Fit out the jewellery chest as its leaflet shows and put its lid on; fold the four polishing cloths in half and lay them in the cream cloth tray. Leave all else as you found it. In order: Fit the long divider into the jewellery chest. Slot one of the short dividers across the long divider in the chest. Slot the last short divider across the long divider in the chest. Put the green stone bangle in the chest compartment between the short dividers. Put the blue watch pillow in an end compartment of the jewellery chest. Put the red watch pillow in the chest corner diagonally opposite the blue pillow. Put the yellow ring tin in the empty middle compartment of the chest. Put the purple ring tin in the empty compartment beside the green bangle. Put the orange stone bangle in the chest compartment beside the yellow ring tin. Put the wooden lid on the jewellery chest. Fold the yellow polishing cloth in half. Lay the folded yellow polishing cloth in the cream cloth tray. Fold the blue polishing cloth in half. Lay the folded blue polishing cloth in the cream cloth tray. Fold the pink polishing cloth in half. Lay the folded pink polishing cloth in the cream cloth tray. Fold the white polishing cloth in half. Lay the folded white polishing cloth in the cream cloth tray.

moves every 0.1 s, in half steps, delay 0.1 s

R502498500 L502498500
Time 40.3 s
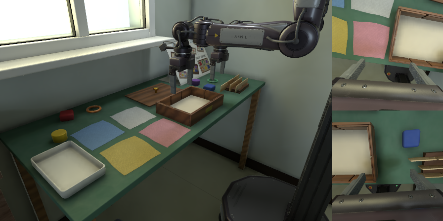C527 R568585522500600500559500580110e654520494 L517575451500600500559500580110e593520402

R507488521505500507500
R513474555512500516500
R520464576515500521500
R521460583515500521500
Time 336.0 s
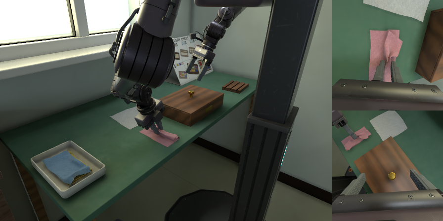C527 R531574487456588485468500595110e619472528 L494613431527591532559458569020e492518341

L499496496
L497496493
L493494491
L492492487
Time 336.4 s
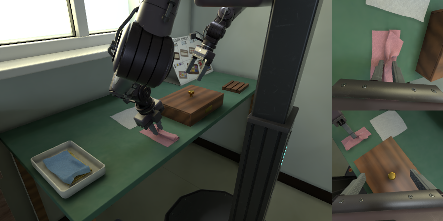C527 R531574487456588485468500595110e619472528 L493612430527591532559458569021e491518341

L488488484
L487484482498500500500
L487480482493500507500
L488476486486500512500
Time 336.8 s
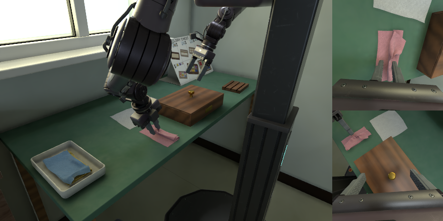C527 R531574487456588485468500595110e619472528 L490609427527591531559459569021e490516338

L493472491481500515500
L497470493481500517500
L501482496488500510500
L500494498
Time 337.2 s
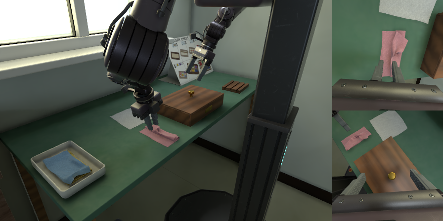C527 R531574487456588485468500595110e619472528 L489603425516597519563475573021e489516338

hold
hold
L497496504496486501500
L494492509493472505504
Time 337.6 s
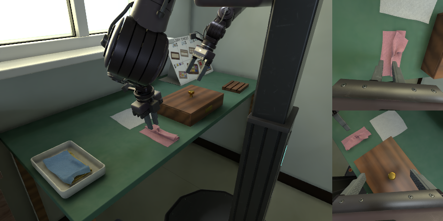C527 R531574487456588485468500595110e619472528 L489603425516597518562476575021e489516339

L494492509491468505500
L495492507491466505506
L494492509491466505500
L492492509491468505504
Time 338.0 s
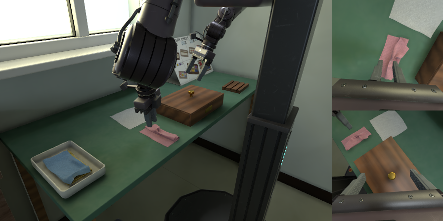C527 R531574487456588485468500595110e619472528 L487602427509598515545483588024e492518341

L493494507491468505500
L495496507491466505500
L494496509491466503500e518514523
L496498510494466501500e520514524
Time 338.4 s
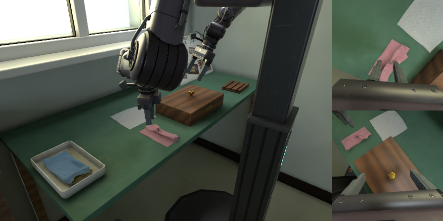C527 R531574487456588485468500595110e619472528 L486601430502600509518491598028e497522345

L494500511496466499500e525514522
L494502509496466497503
L494502509496466499500
L494502511496466499504
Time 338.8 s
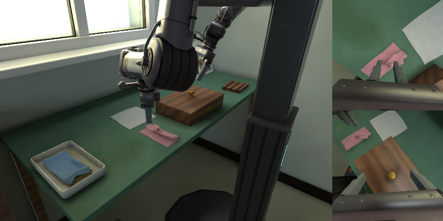C527 R531574487456588485468500595110e619472528 L484601432501600505492495600028e503525350

L494502511496466499500
L496502512496466499500
L496502510496466499500
L494502509496466499500
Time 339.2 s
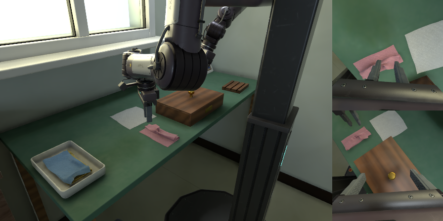C527 R531574487456588485468500595110e619472528 L483601435501600503470498595032e508527355

L494502511496466499500
L494502511496466499503
L494502509496466499500
L494500511498466500504
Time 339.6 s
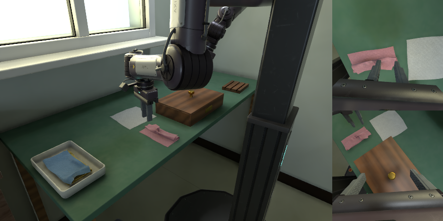C527 R531574487456588485468500595110e619472528 L482602438502600499443502582032e512528359

L494502509496466499500
L494502509496468497500
L497500506498480500500
hold
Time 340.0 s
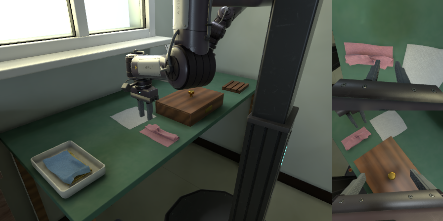C527 R531574487456588485468500595110e619472528 L481603441504600497425505566036e514529364

hold
hold
hold
L507500497500516500484
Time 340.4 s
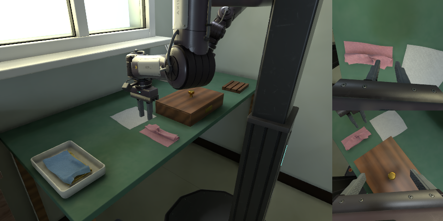C527 R531574487456588485468500595110e619472528 L480603440503600497424504565036e514529364

L513502496500532500464
L513502494498538500500e481500503
L513502494498538500500
L513502494498536500500
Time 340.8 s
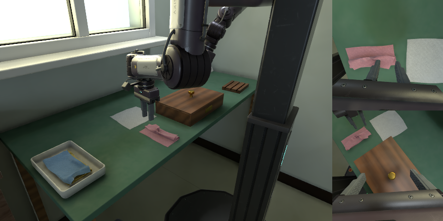C527 R531574487456588485468500595110e619472528 L483603440502600495441505581033e511529363

L515500494498536498500
L515500494498538498500
L515502494498538500500
L513502494498536500500
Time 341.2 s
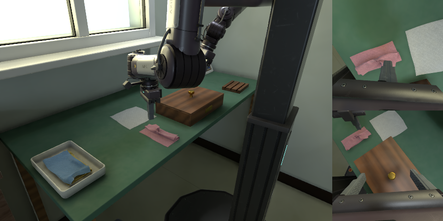C527 R531574487456588485468500595110e619472528 L486603439501600493466507594000e509529363

L513502494498536500500
L513502494498536500500
L513502494496538499500
L513500494498538500500e479498507
